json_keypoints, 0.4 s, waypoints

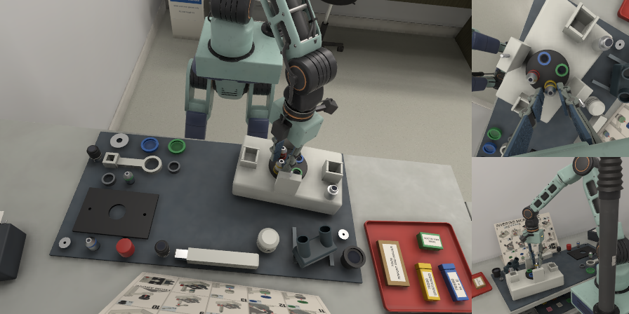R 430 168 140, 0 0 -100, 74 67 0, 31. Base. Camera 862 56 767, -56 -1 -83, -9 99 5
{"arm": {"points": [430.3, 168.2, 259.5, 411.3, 151.2, 139.5, 449.3, 185.5, 139.6]}, "base": [0.0, 0.0, 0.000]}

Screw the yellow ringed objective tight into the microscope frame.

{"arm": {"points": [430.1, 168.4, 259.3, 425.7, 148.5, 139.3, 434.7, 188.4, 139.3]}}
